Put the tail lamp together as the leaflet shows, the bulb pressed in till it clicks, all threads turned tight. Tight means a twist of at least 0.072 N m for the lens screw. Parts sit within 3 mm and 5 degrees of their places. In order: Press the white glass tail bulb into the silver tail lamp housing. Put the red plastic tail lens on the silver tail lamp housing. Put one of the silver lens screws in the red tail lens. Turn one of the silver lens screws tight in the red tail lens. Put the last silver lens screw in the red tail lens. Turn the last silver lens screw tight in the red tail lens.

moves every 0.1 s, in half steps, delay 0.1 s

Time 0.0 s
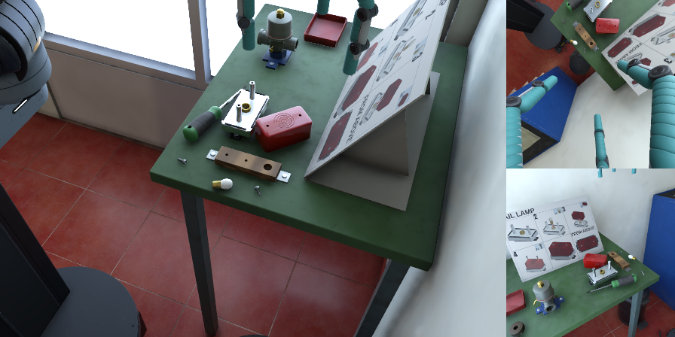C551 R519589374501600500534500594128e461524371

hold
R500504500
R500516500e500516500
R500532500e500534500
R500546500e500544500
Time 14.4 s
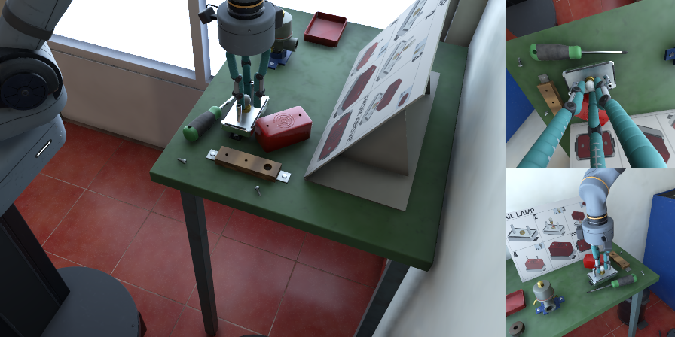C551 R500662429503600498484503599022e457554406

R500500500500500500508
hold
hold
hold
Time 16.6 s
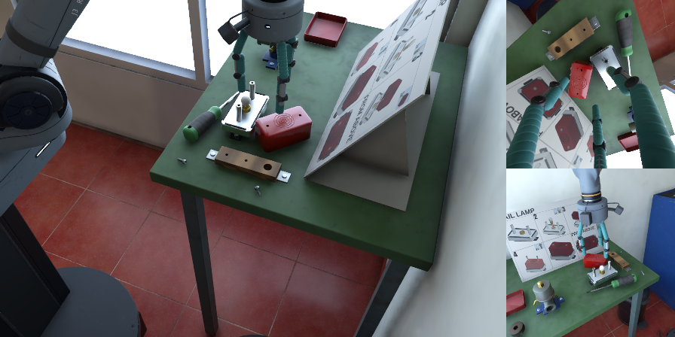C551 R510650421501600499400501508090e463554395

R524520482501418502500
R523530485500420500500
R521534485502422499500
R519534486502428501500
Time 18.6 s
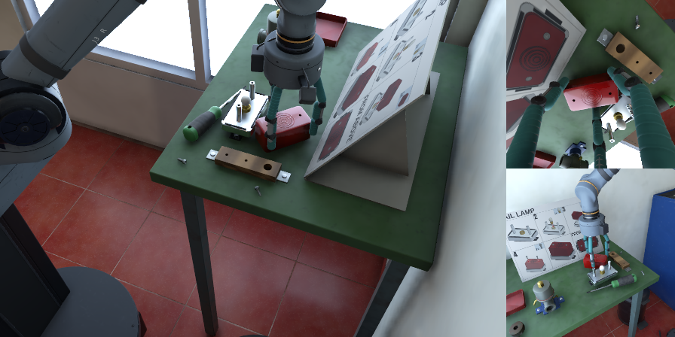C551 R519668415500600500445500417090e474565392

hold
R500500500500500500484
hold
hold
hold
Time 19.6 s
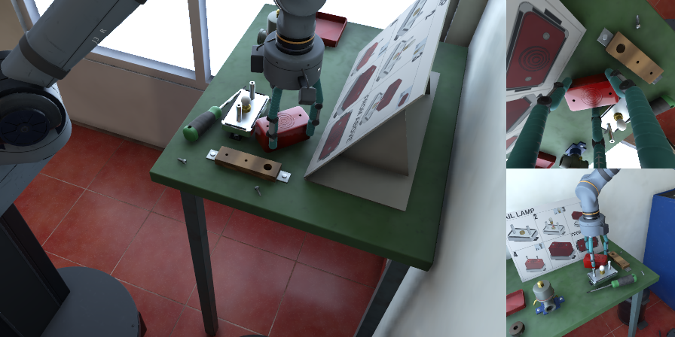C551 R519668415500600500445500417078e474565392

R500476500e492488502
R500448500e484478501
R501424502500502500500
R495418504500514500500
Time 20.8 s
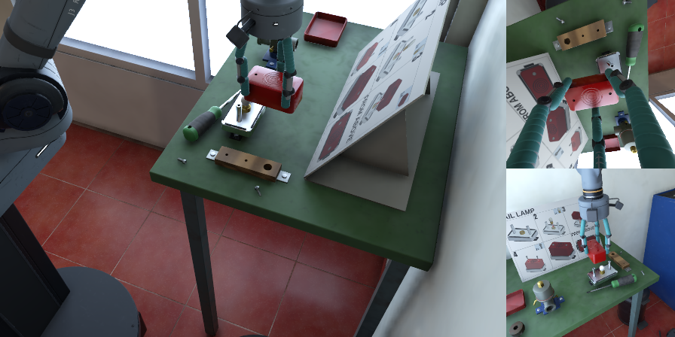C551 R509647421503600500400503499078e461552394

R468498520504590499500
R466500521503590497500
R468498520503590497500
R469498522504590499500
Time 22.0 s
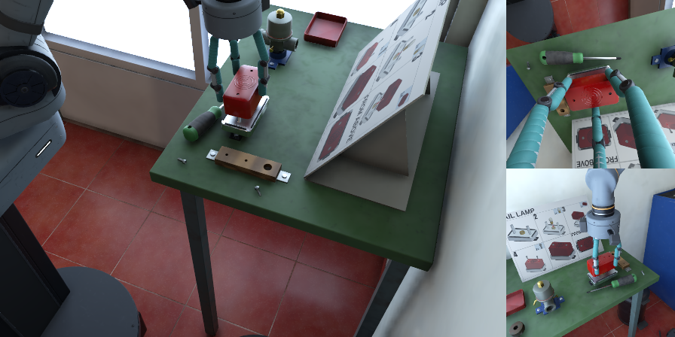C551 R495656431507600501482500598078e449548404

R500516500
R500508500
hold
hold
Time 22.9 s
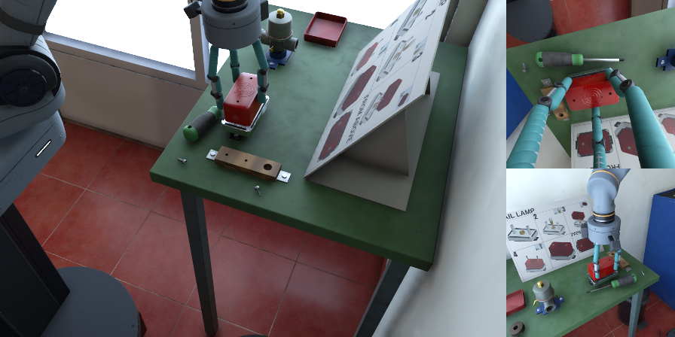C551 R496659431507600501482500598078e451550405

R499502498
R498502499
R496500499
hold
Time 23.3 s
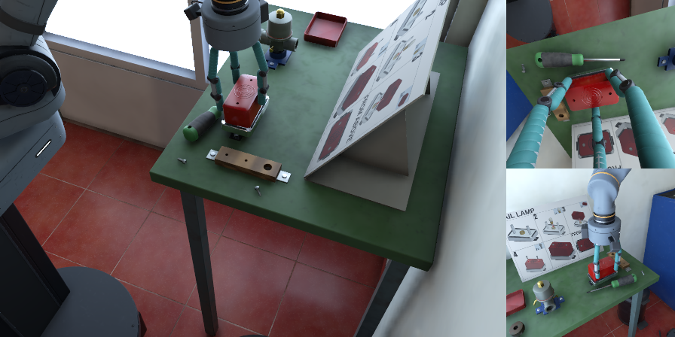C551 R495660430507600501483500598078e451550405

R498500499501500502500
R499502498499500504500
R499502498498500507500
R500504500498500509500
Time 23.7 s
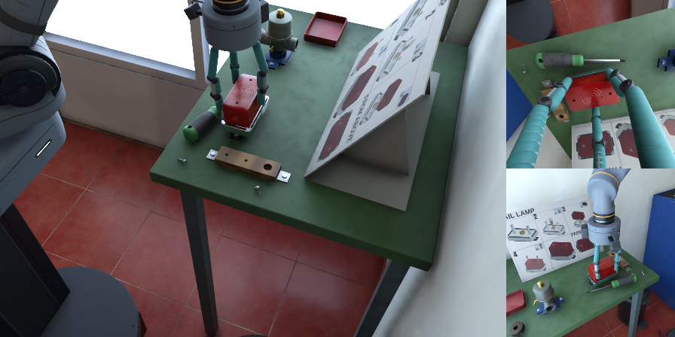C551 R495660431505600501483500598078e453551405

R499504498500500506500
R499502498499500504500
R499502498
R500502500
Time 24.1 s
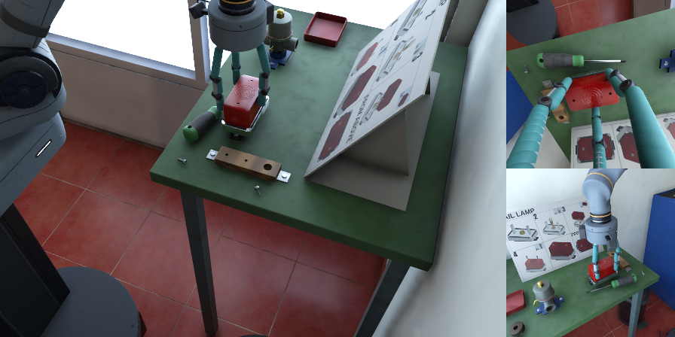C551 R496661431501600500483500598078e454552406

R502502499
hold
R502502499
hold
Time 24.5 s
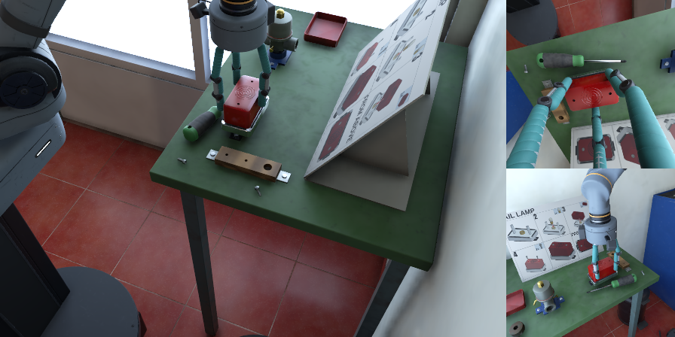C551 R496661431501600500482500598078e455552406

hold
R502504499500500500511
hold
hold
hold
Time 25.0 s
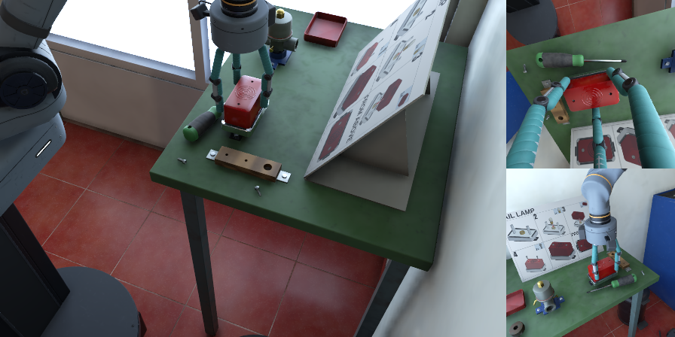C551 R496661430501600501482500598089e455552406

hold
hold
hold
R500492500
R498482501
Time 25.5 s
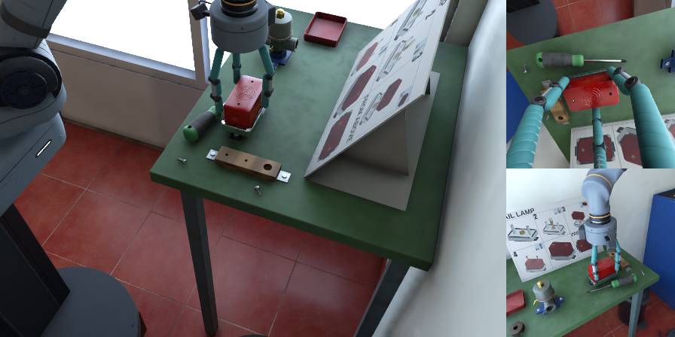C551 R496661430501600500483500598089e455552406

R497474497
R493468490500502500500
R482472476500506500500
R473484464498508501460
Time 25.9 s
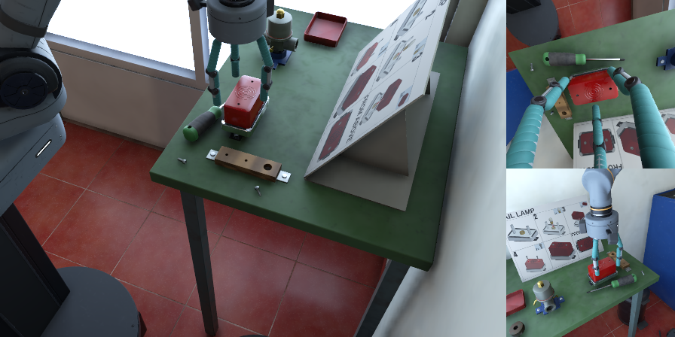C551 R495655429501600501484500599089e453550404

R463494455499510502460
R459498448501512502460
R458500444501512502460
R458500444499512502460
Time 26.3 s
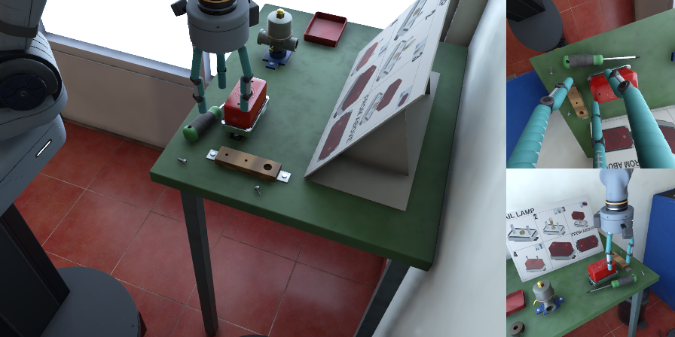C551 R486654417501600501492499600065e444544395

R459500446499512502460
R459504446499510502462
R459512448498510501500
R462524451498510501500
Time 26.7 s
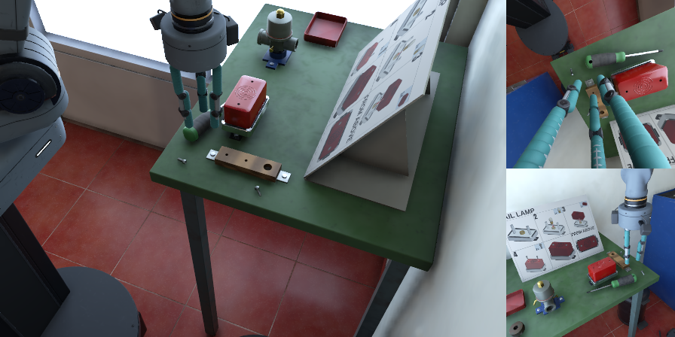C551 R478655407501600501499499600034e439541390

R469542459499510502500
R478558467499508502500
R485554477
R490536486498502501500
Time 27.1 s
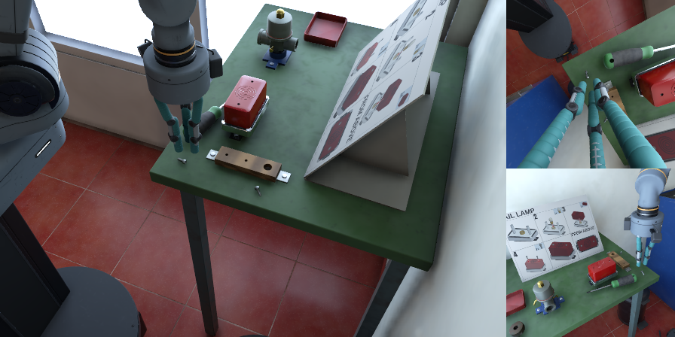C551 R472666398500600500506500600018e443542388

R494516493
hold
hold
hold
R502506501
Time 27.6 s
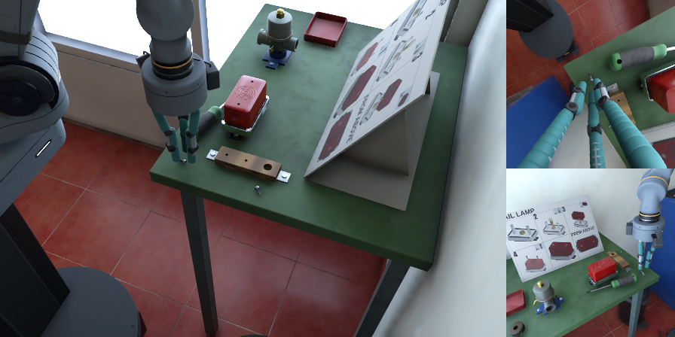C551 R471668397500600500507501600018e445543389

R502512501
R503520503500498500500
R501524502
R501522502
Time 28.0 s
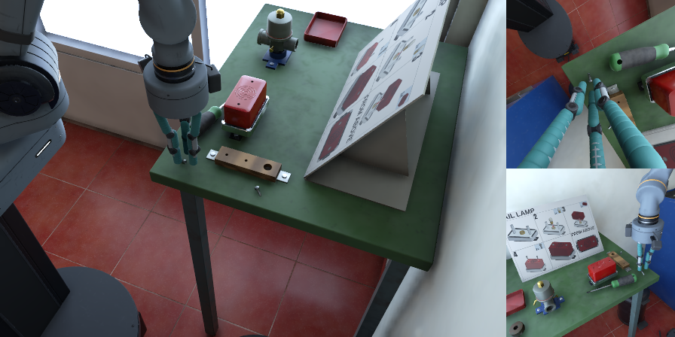C551 R472670398500600499506501600018e447544390

R500518500
R500510500
R500504500
R500502500
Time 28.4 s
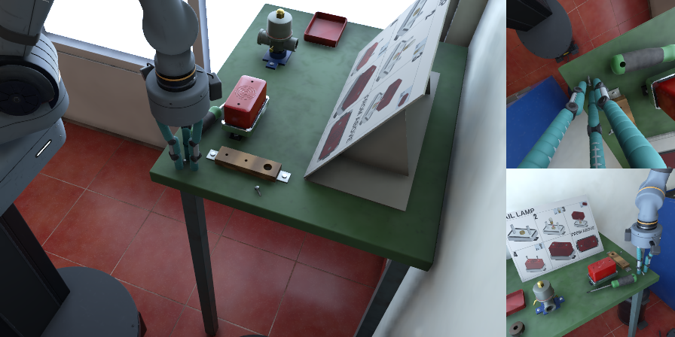C551 R472674398500600500506500600018e452546391

hold
R500502500500500500492
hold
R500502500500500500492
hold
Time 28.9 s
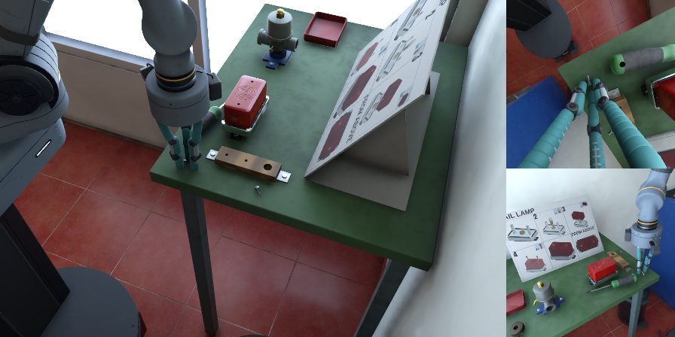C551 R472674398500600500506500600014e452546391

hold
hold
R504492499498504501500
R510480497496514501500
R524464491490532503500
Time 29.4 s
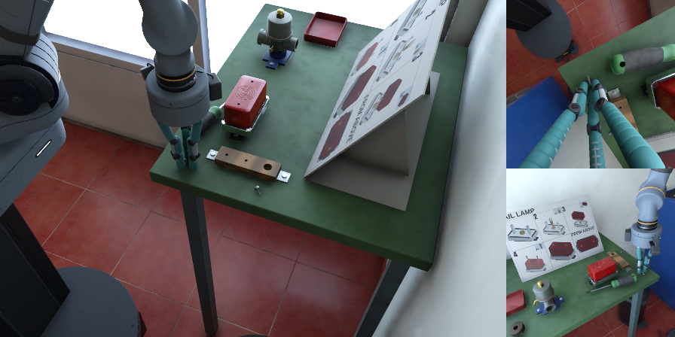C551 R472674398500600499507501600012e451546391

R539454484482550503500
R552456478476566503500
R560466476473576500500
R563484475469580495500
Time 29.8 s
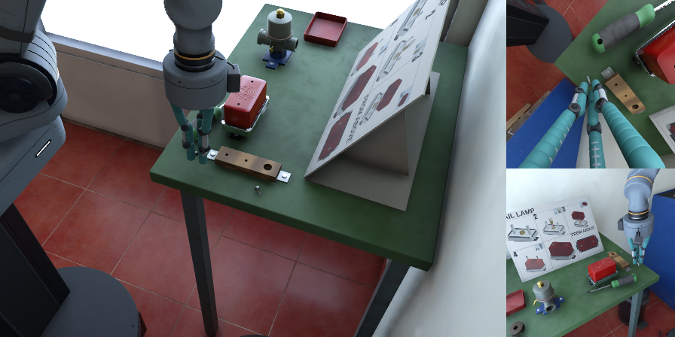C551 R481664394495599487547514587012e451546393

R563500475466578491500
R561514475465578488500
R560526476466574485500
R550532479471560486500
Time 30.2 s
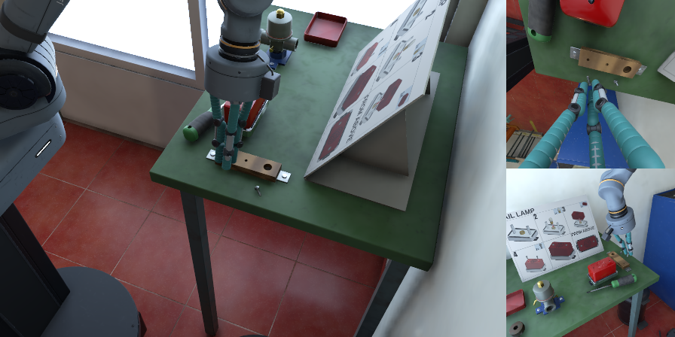C551 R493664389489595471584525549012e461554397

R537534485478542488500
R519526492487522491500
R508514498494508493500
R502506501499502496500
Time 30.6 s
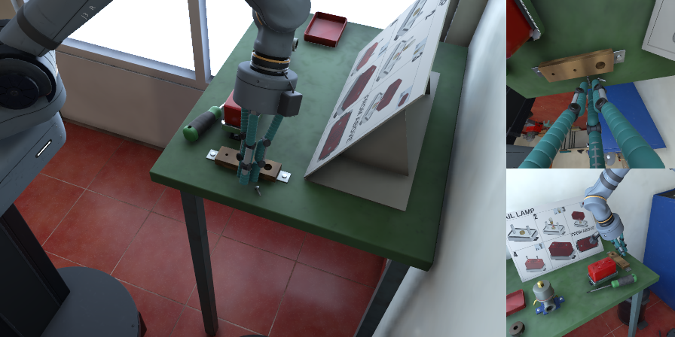C551 R501670386484590460597522513012e471565401

hold
hold
hold
R501498502
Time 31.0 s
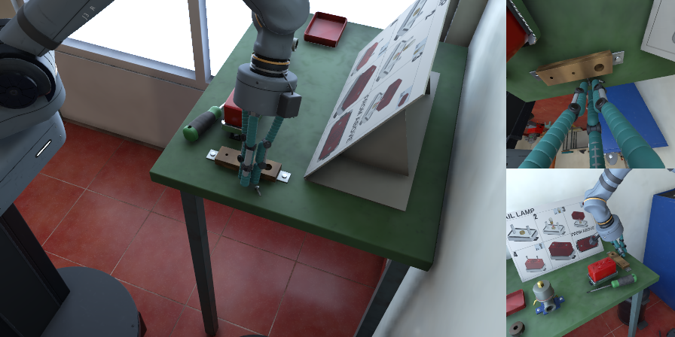C551 R501671386485591460597521513012e471565401

R501498504502500499500
R502496506508500498500
R502494508513502494500
R504492507522502491500
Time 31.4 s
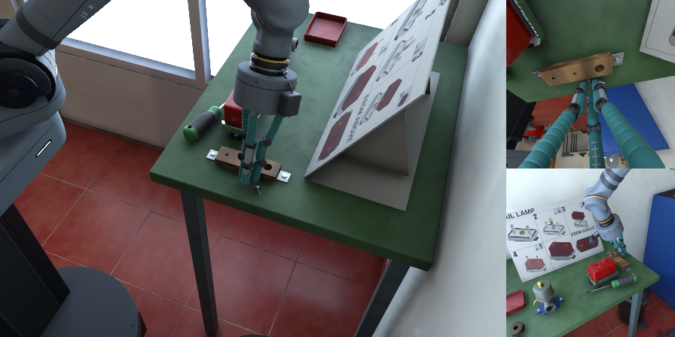C551 R501670387486592464597520513012e470564401

R505494509534500488500
R504496507540500486500
R504496507538500487497
R504496505530500489500
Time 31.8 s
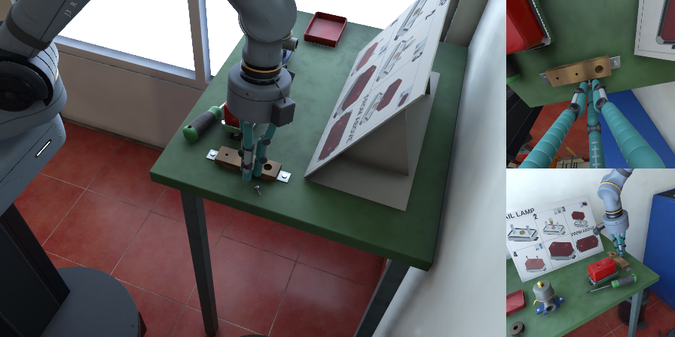C551 R502669389495599487598507516012e465556392

R501494504520500492500
R501482502511498497500
R500466500506492498500
R500440506502482499500
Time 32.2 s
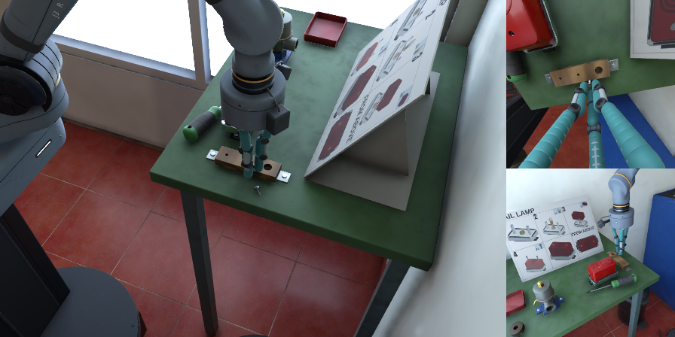C551 R502666389500600500598500519012e462552385

R498418515500472500500e456474505
R500406521501464502500e454476506
R500406527501458502500
R502424533500448500500
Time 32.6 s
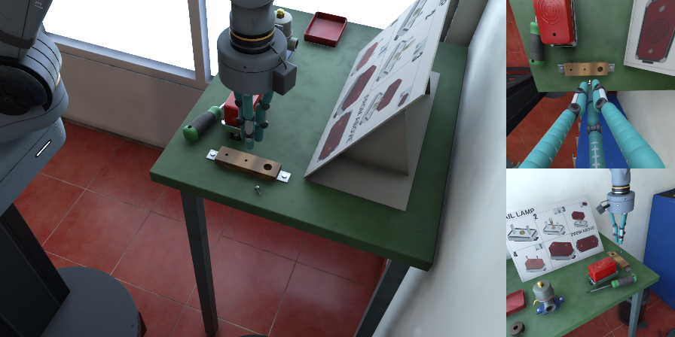C551 R502648393501600501592499540012e453546385

R501448537502436499500
R501472546502424499500
R500492550500416500500
R501500552500414500500
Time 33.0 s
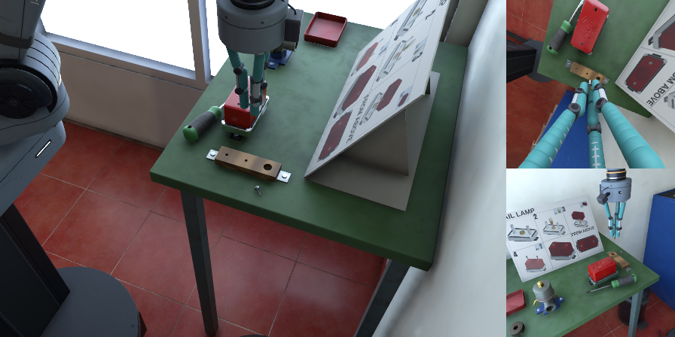C551 R502638402501600502561498580012e448544386

R502502549501414498500
R500500550503412497500
R501500552503412497500
R501500552501414498500
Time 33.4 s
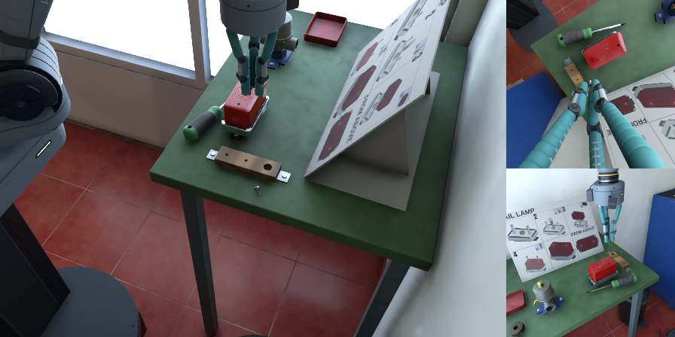C551 R502638413502600502499498600012e450545390

R501502552501414496500
R501500552501414496500
R500500550501414496500
R501500552501412496500
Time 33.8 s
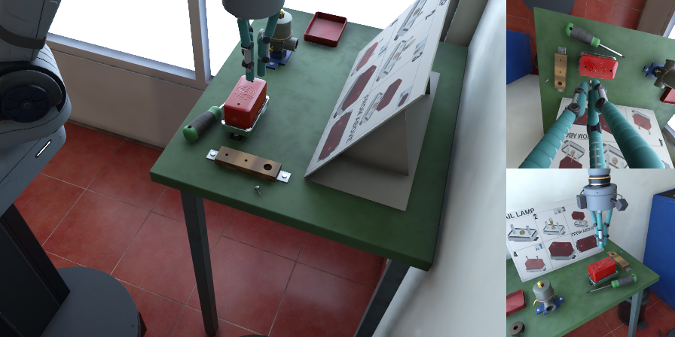C551 R502638424502600503439499579012e452547394

R501502552501414496500
R500504550501416496500
R501510546501420496500
R503526537503438495500
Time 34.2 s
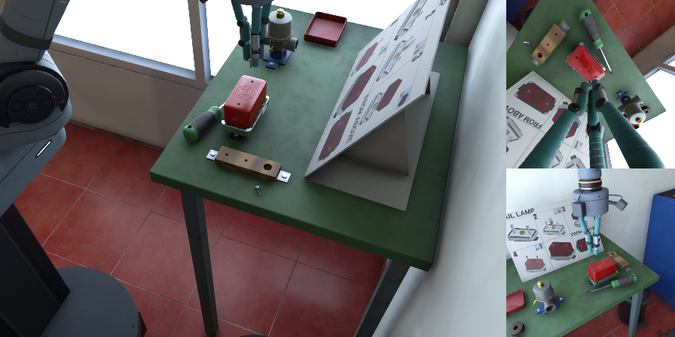C551 R502639435503600504404502527012e454549398

R501542525501458498500
R500544513501478498500
R499536504
R499520498
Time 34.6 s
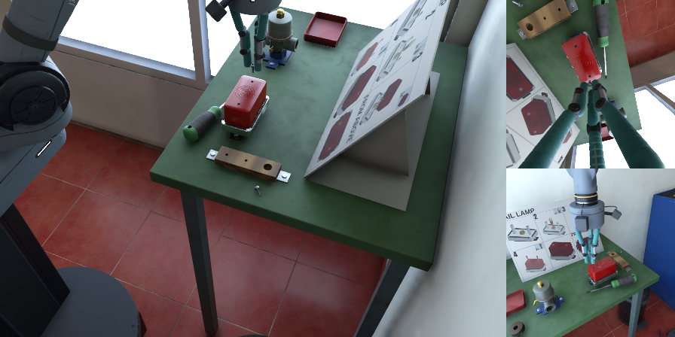C551 R502647440503600505400503500012e457553402

hold
R500500500
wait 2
R500504500
R501508498499500502500
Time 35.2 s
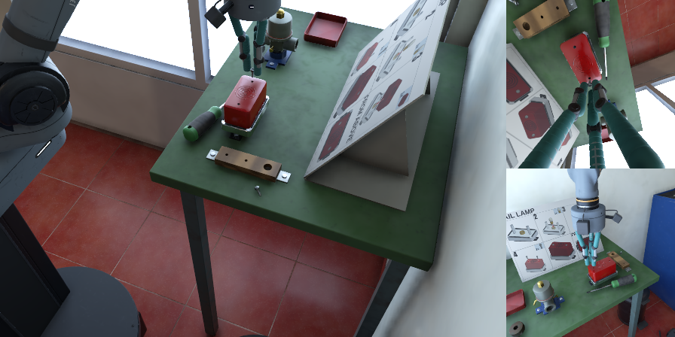C551 R502649439504600506400504501012e457553402

R501510498
R501510498
R498510499
R498508501
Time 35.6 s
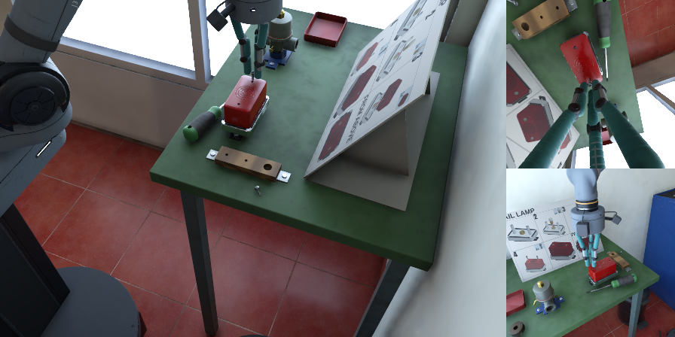C551 R503651439503600505400503501012e458554402

R501508502
R500508500
R500506500
R500504500
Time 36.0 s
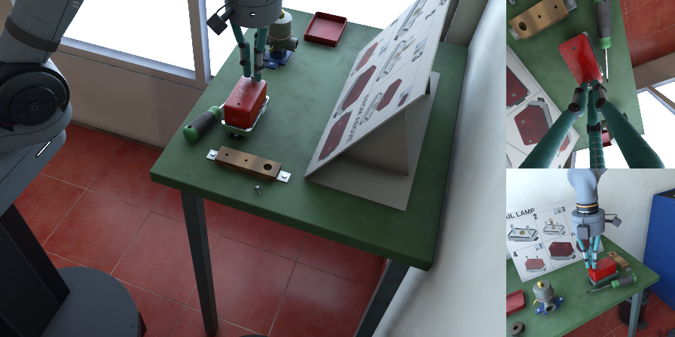C551 R502653439503600505400503501012e459554403

R500504500
R500502500
hold
hold
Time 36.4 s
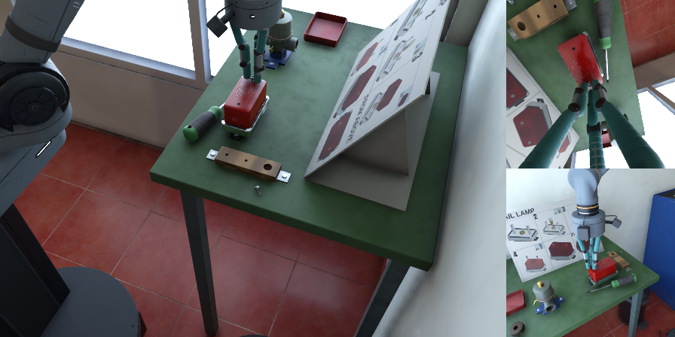C551 R502654439503600505400503501012e459554403

R500502500
R500504500
R500506500
R500506500
hold
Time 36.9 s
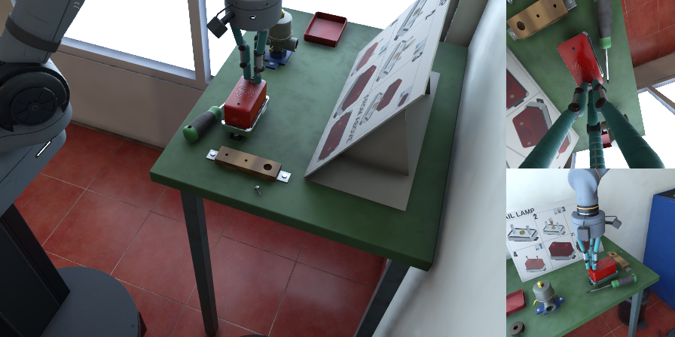C551 R502654439503600505400503501012e459555403

R500502500500500500506
hold
hold
hold
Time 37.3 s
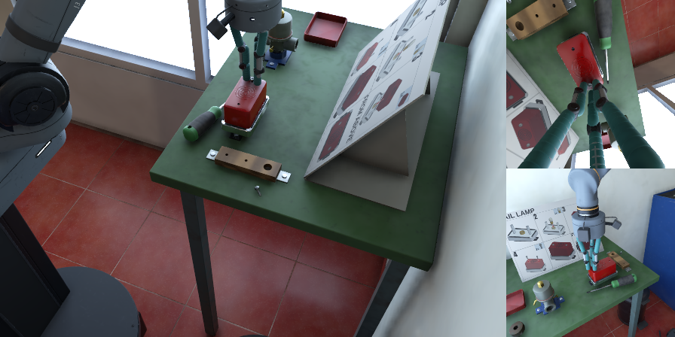C551 R502655439503600505400502501016e459555403

hold
R499498498
R499498498498500501500
R499498496496500501500
R496500495492500502500
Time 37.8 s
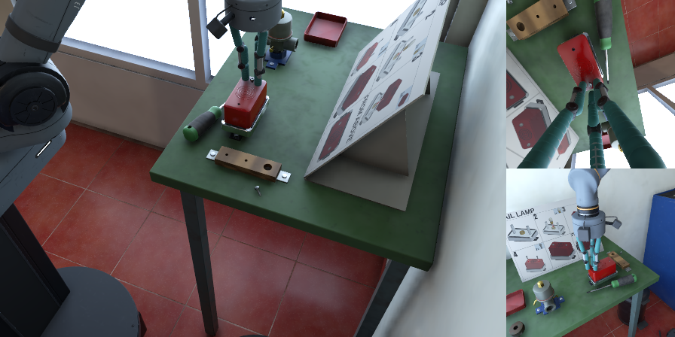C551 R502654439502600505400502501018e459555403

R496502495493500504500
R497502497495500504500
R499502496496500501500
hold
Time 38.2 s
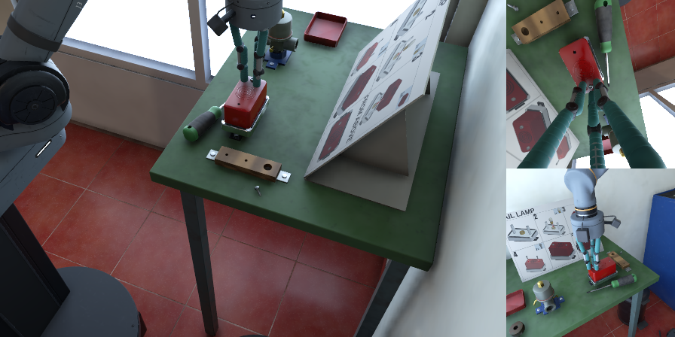C551 R502655438500600500400500501018e460556405

hold
hold
hold
R499500502500500500482
R501500502500504500500
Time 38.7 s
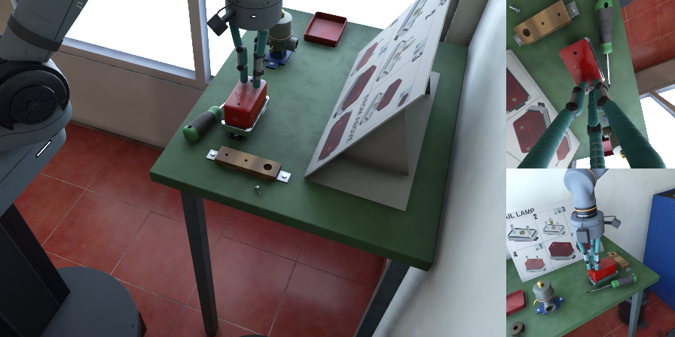C551 R502655438500600500400500501017e460556405

R500500500500514500500
R500500500500550500500
R500500500500586500500
R500500500500606500500
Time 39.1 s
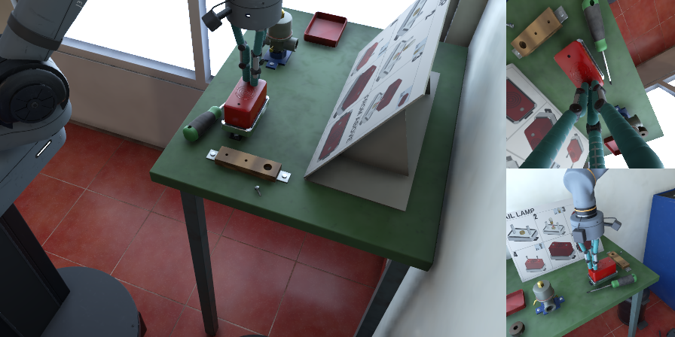C551 R502655438500600500404500526008e460556405

R500500500498608501500
R500500500498610501500e494498514
R500500500500610500500
R500500500499610498500
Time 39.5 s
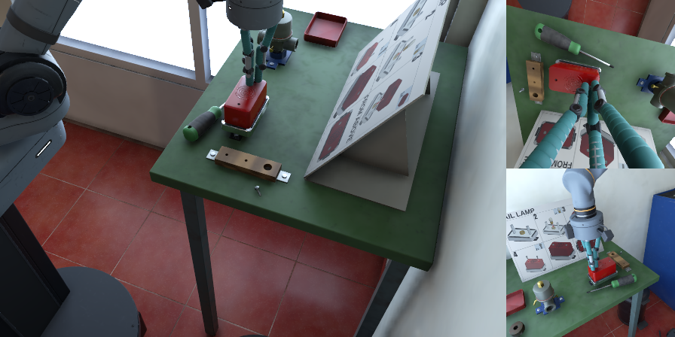C551 R502655438499600500462500593008e459556408

R500500500498608499500
R500500500498610501500
R500500500500610500500
R500500500499608498500
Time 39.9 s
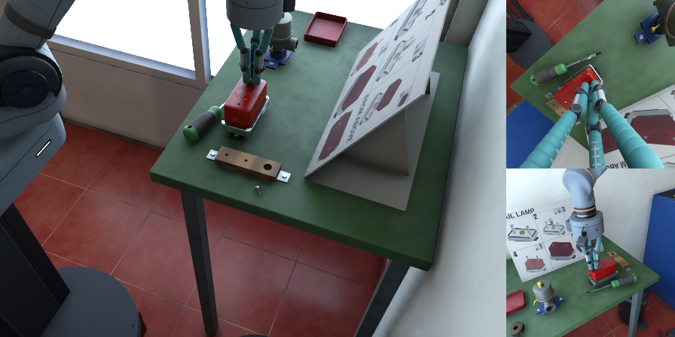C551 R502655438499600500541500591008e458556409

R500500500498608499500
R500500500498608501500
R500500500498610501500
R500500500498610499500
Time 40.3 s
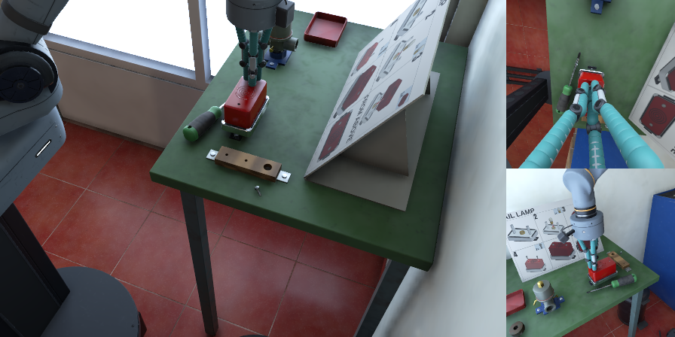C551 R502655438499600500591501542008e457556411

R500500500498610499500
R500500500499608498500
R500500500500610500500
R500498500498610501500
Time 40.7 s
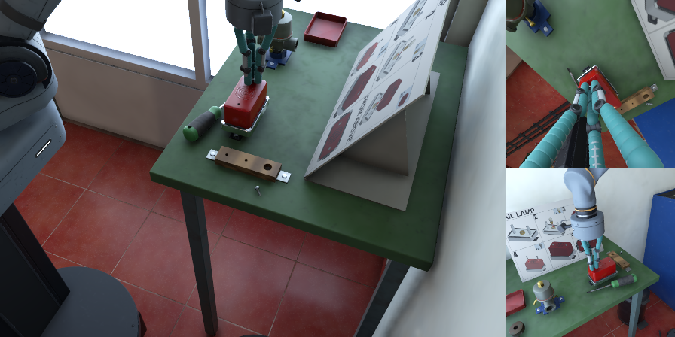C551 R502655438500600501593500462008e456556412

R500498500498602501500
R500498500498562501500
R500498500500522500510
R499498498500500500500
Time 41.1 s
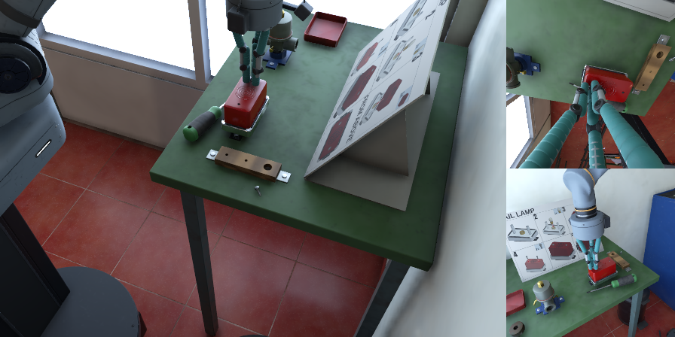C551 R502655438500600500556500417008e455557413

R499500498500486500500
R500502500500446500500
R501500502500404500500
R500500500500384500500e501498498
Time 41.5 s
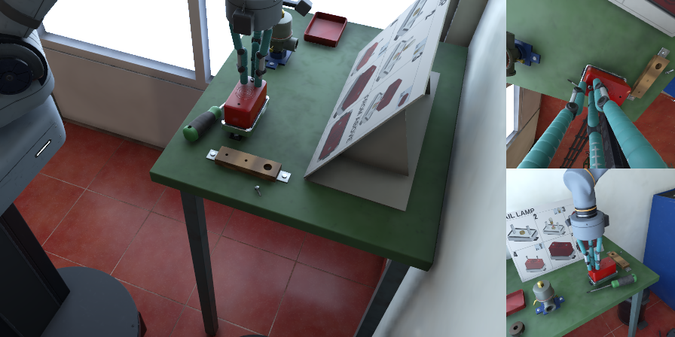C551 R502655438500600500576500436018e455557413

R498500499502382499500
R498500501502382501500
R500500500501382502500
R502500499500382500500
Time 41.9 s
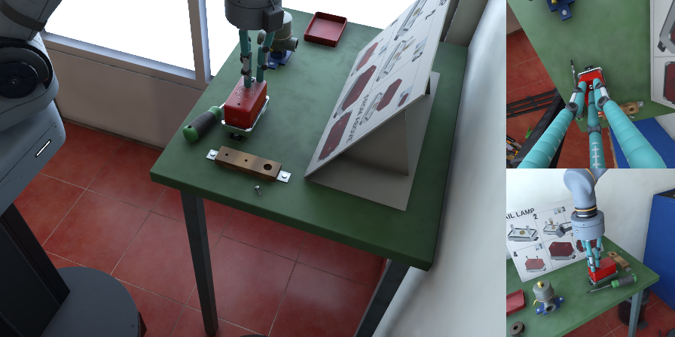C551 R501655438500600500598500518018e456556412

R500500500502380499500
R500500500502382501500
R502500499502380501500
R502500499502380501500
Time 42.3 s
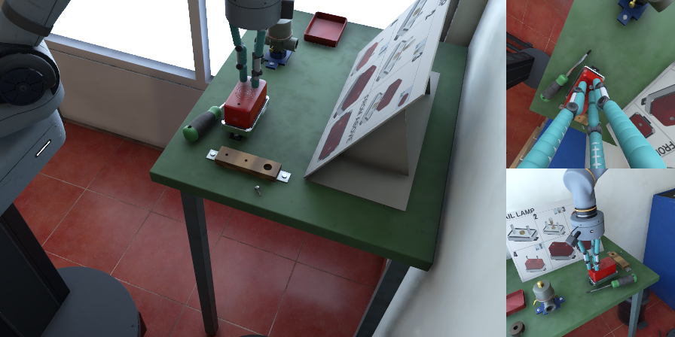C551 R502655438500600500538500592018e458556409

R500500500500380500500
R500500500500382500500
R500500500502382501500
R500500500502382501500
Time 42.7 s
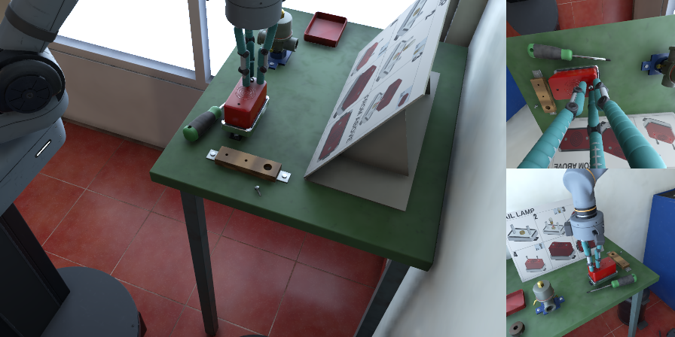C551 R502655438500600499462501593018e459556408

R500500500501380502500
R500500500500380500500
R500500500502382499500
R500500500502382501500
